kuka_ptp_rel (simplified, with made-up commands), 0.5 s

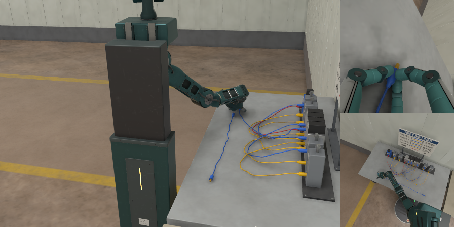R joints 37 42 46 46 -78 13, 671 -292 18, 81 -19 -55, 7 -91 42, 7, tips 0 -16 150, 4 2 146, -13 7 150. Torso joints 663. Base. Camera -1352 -496 874, 87 27 -40, 28 -96 -4

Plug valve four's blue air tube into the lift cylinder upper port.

PTP_REL {A1 -0.10, A2 -0.41, A3 1.97, A4 -0.24, A5 -0.99, A6 1.17}
GRIP(8.5)
SET_thumb({thumb_x 0.0, thumb_y -11.5, thumb_z 5.3})
SET_index({index_x 7.3, index_y 3.3, index_z 4.4})
SET_middle({middle_x -16.0, middle_y 8.3, middle_z 8.8})
